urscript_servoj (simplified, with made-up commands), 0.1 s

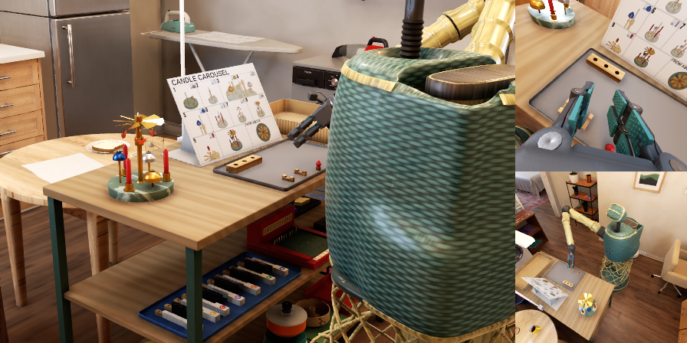R joints 147 56 17 136 44 21 68, 633 -225 125, 58 42 -70, 58 -81 0, 35. Torso joints 587. Base. Camera -852 1111 708, 74 -59 -33, -62 -79 2
servoj([2.5722, 0.9782, 0.3000, 2.3819, 0.7672, 0.3684, 1.1882])
rq_move(176)
set_torso([0.587])
set_base([0.000, 0.000, 0.0000])

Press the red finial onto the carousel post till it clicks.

servoj([2.6560, 1.0140, 0.1448, 2.3726, 0.7699, 0.2940, 1.1024])
set_base([0.000, 0.000, -0.0004])
